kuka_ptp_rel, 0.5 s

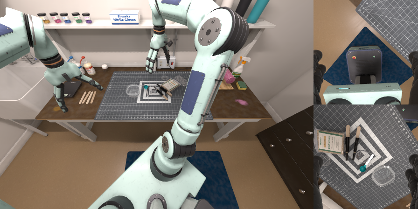R joints 33 5 15 84 -54 104 -141, 457 -513 1129, -1 -1 -100, -2 100 -1, 152, tips 0 -92 177, 15 90 178, -15 90 178. L joints -42 33 -6 74 -45 103 97, 531 -43 1119, 0 0 -100, 1 -100 0, 152, tips 0 92 177, 15 -91 178, -15 -91 178. Torso joints 424. Camera 24 -55 1506, 43 -43 -79, -71 -70 0

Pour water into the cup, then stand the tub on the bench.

R: PTP_REL {A1 -4.62, A2 2.33, A3 2.92, A4 5.25, A5 -7.70, A6 -3.84, A7 -2.46}
L: PTP_REL {A1 3.24, A2 -2.40, A3 -2.54, A4 1.24, A5 -0.02, A6 -0.30, A7 0.39}
